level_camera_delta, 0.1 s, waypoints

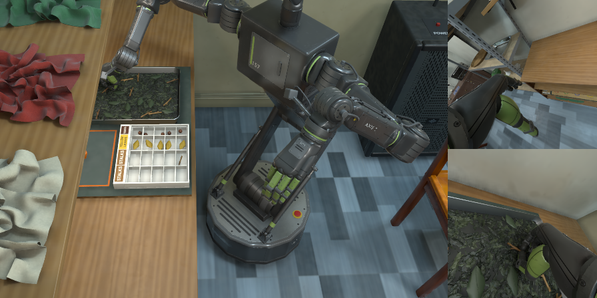R -404 1205 1310, -2 100 1, -84 -2 55, 0, tips 17 36 106, 19 52 108, 7 44 67, -10 41 60, -21 40 54. L 181 846 617, 0 100 0, 72 0 69, 96, tips 15 12 123, 21 -106 124, 4 -106 125, -13 -107 122, -28 -104 102. Base. Camera 1231, 4 77 64, 100 -5 0

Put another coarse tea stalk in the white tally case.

R514466468501500500500t500503499i500497499m500500500r500499501l500500500 L500500500 B501500500
